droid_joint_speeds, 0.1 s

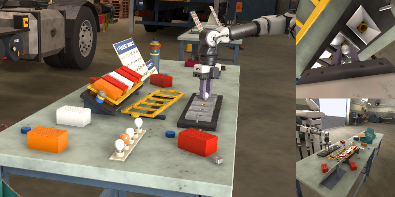R joints 89 105 -94 124 -80 79 69, 597 -182 51, 0 0 -100, -59 -81 0, 24. Torso joints 626. Base. Camera 491 1375 427, 20 -95 -25, -97 -22 4

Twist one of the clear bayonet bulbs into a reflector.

[0.00, 0.15, -0.07, 0.00, 0.10, -0.15, 1.77, 0.83, 0.000, 0.000, 0.000, 0.00]
